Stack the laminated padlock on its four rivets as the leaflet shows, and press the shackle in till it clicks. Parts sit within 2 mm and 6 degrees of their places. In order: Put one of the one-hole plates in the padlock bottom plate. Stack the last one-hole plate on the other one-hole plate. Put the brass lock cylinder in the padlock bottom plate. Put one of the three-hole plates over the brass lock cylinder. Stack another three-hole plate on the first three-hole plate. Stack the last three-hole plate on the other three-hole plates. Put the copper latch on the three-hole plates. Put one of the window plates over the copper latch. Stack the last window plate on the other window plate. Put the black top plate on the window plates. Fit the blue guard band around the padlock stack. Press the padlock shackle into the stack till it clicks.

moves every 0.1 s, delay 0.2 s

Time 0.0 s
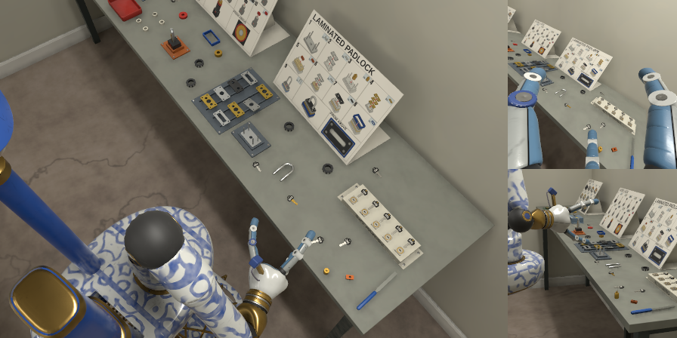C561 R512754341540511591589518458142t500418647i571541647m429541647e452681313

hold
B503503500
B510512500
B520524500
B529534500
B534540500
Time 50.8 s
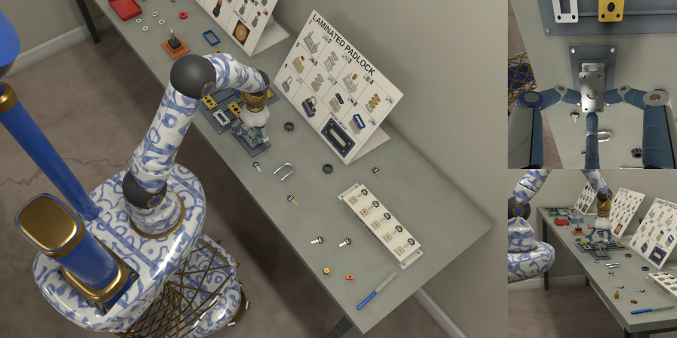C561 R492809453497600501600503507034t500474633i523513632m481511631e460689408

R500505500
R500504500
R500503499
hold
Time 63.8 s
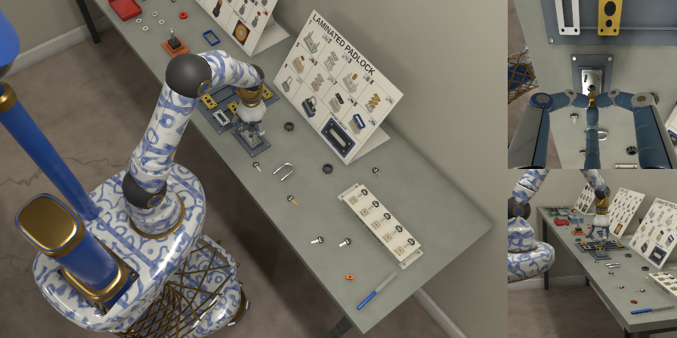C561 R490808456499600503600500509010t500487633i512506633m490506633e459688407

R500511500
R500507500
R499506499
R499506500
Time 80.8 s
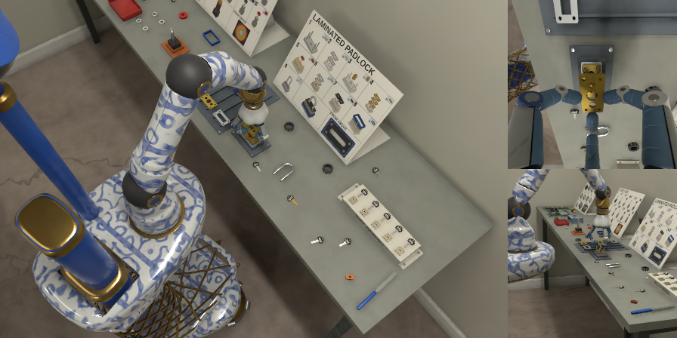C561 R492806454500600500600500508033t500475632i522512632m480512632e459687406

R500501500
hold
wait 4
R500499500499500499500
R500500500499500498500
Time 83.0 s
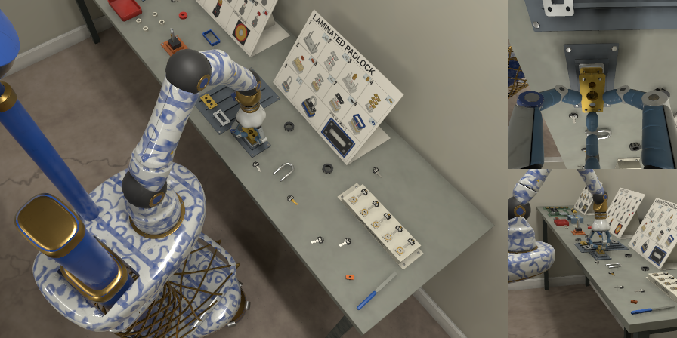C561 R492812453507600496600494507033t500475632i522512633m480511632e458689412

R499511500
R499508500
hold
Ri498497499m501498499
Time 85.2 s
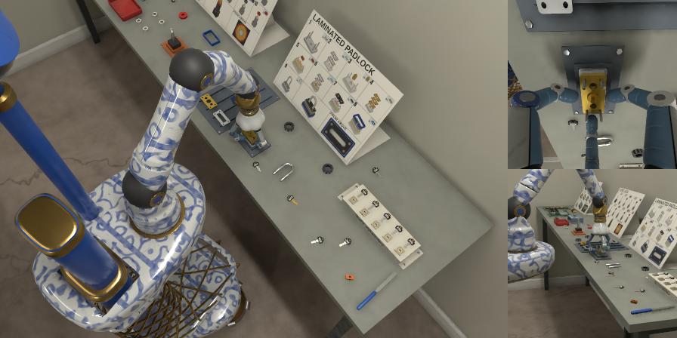C561 R492816453507600496600494507044t500470632i526515632m474514632e459691414

R500495500
R500488500
R500480500
R498475502t500499500i501501500m499501500
R492481509
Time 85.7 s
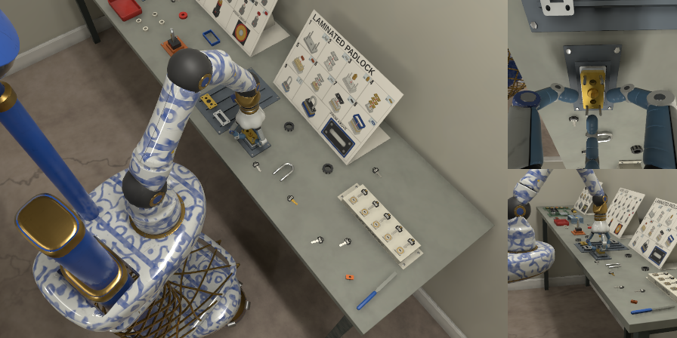C561 R492813453507600496600494507044t500470633i526515632m475514632e458690413

R484491517501500501500e495499501
R474497528501499502500e496502508
R466499536501499502500e493505515
R461500541501499502500e491506519
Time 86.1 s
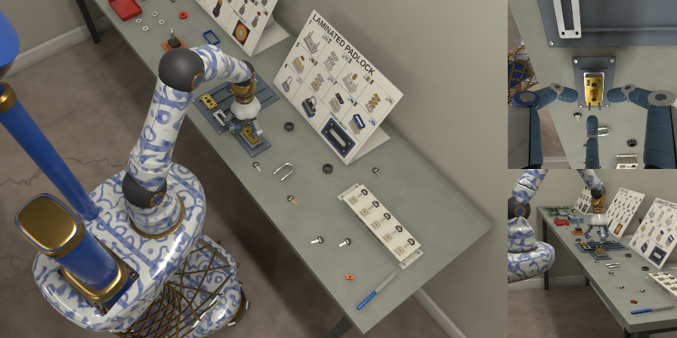C561 R486806459506600497600494507046t500469633i527516632m474515632e454687410

R461501541501500502500e491508520
R461501541502500502500e491509521
R461502540502499502500e491510521
R465508536502499502500
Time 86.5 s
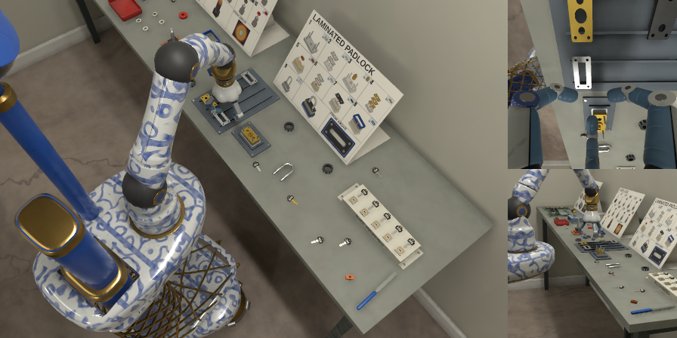C561 R470806476503600498600497508046t500469633i527516632m474515632e451690418

R471514530
R482516519
R491514509501499501500
R498508502
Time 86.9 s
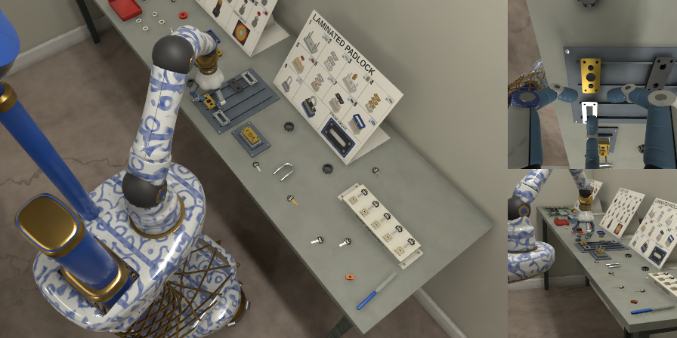C561 R455810490501600499600499509046t500469633i527516632m474515632e447696428

hold
hold
hold
R500500500
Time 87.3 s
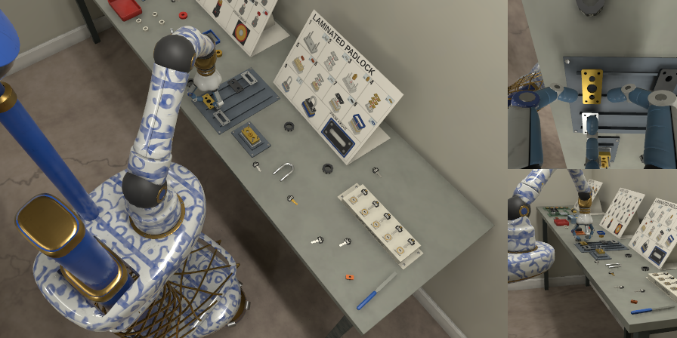C561 R454813491500600500600500510046t500469633i527516632m474515632e447698431

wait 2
R501503499500501500500
R501507498
R500512499
R500514499
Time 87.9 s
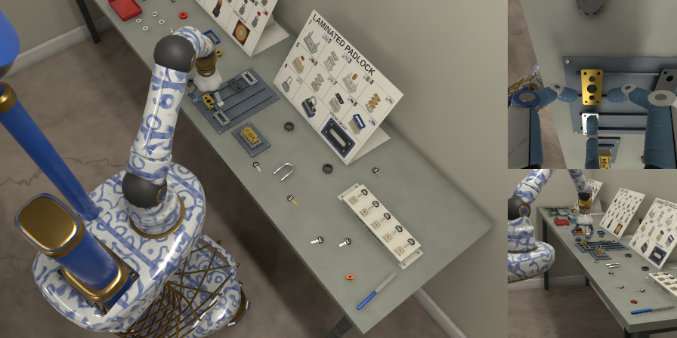C561 R454814491500600500600500509046t500469633i527516632m474515632e447698431

R500511499
R500505500
R500502500
hold
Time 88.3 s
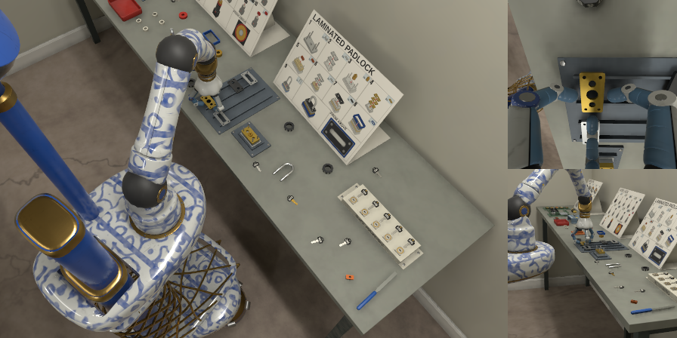C561 R454819491500600500600500509046t500469633i527516632m474515632e448700433

hold
Rt500501500i498499500m502499501
Rt500507500i493496500m506496501
Rt500510500i491495500m504498501
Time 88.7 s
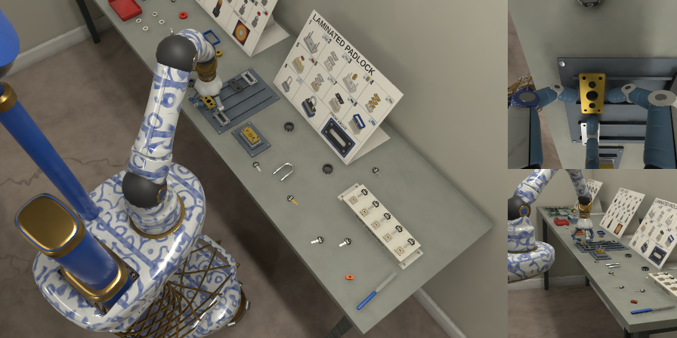C561 R454819491500600500600500509046t500469633i527516632m474515632e448701434

Rt500506500i496498500m504498500
Rt500499499m501499499
Rt500500498i497497497m504498498
Rt500501498
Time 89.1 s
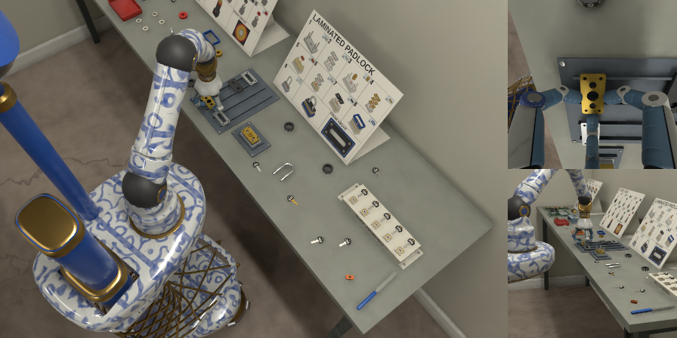C561 R454819491500600500600500509034t500476633i522513633m478513633e448701434

Rt500503499
Ri497498499
hold
Ri497497499
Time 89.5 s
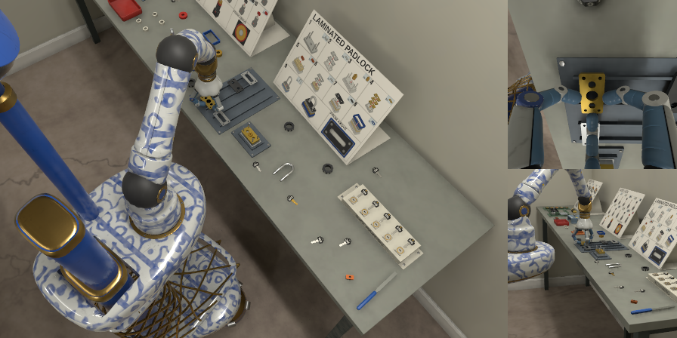C561 R454819491500600500600500509033t500474632i521512632m480512632e448701434

R500499500
R500495500
R501489499
R508478493
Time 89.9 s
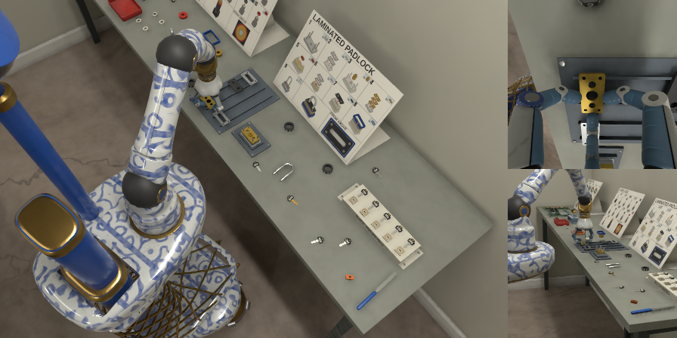C561 R454819491500600500600500509033t500475633i521512632m480512632e448701434

R516469484
R526472473i498496498m501499500
R534480465
R539490461
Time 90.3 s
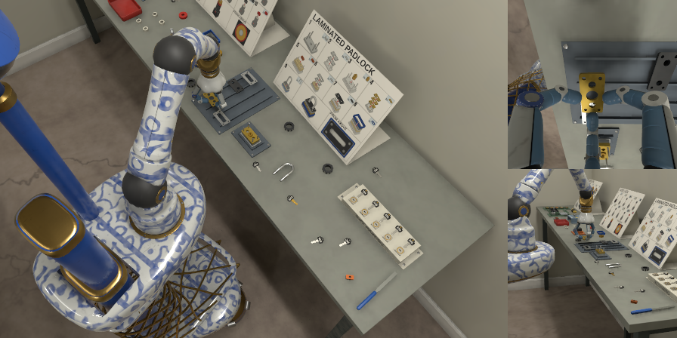C561 R459809486500600501600500509033t500475633i521512632m480512632e448695428

R541497459
R541500459500501501500
R540499460
R536499463e514497479
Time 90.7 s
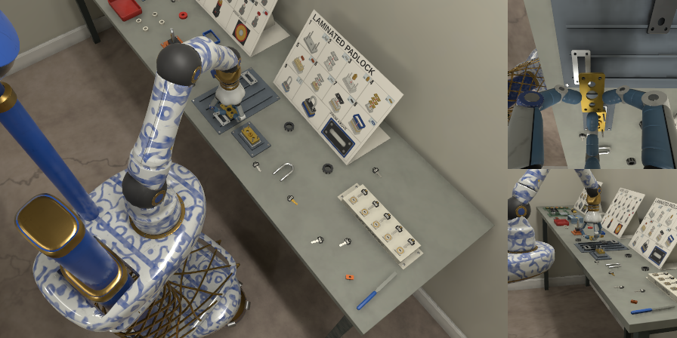C561 R476806469500600501600500509033t500475633i521512632m481511632e452689416

R530500469
R520500480m500499500
R510501490
R503503496
